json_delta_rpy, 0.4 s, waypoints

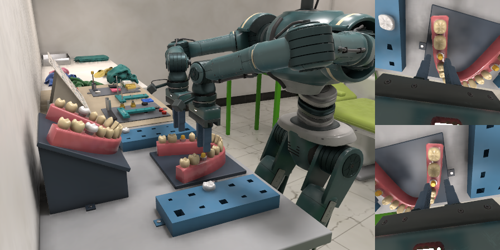R 435 -90 102, 0 0 -100, 4 -100 0, 30. L 429 90 101, 0 0 -100, 0 -100 0, 30. Base. Camera 799 886 469, -35 -88 -33, -92 38 -2

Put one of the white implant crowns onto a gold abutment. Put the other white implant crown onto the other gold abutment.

{"right": {"position": {"x": 62.7, "y": -83.2, "z": 2.7}, "rotation": {"roll": 0.0, "pitch": 0.1, "yaw": -21.2}}, "left": {"position": {"x": 20.6, "y": 57.0, "z": 2.5}, "rotation": {"roll": 0.2, "pitch": 0.3, "yaw": 26.1}}}
